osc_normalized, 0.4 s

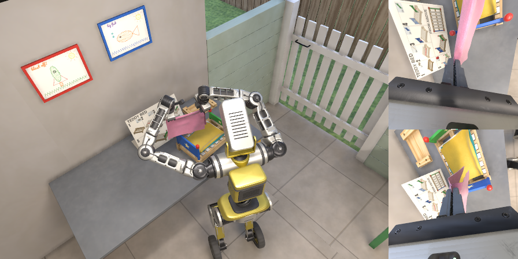R 433 87 431, 34 0 -94, -92 -22 -33, 2. L 433 285 429, 34 -1 -94, -94 1 -34, 2. Base. Camera -729 382 1606, 65 -13 -75, -28 -96 -7

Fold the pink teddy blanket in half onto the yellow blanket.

[0.000, 0.000, 0.000, 0.000, 0.000, 0.000, 0.94, 0.001, -0.001, 0.002, 0.000, 0.000, 0.000, 0.94, 0.058, 0.008, 0.304]
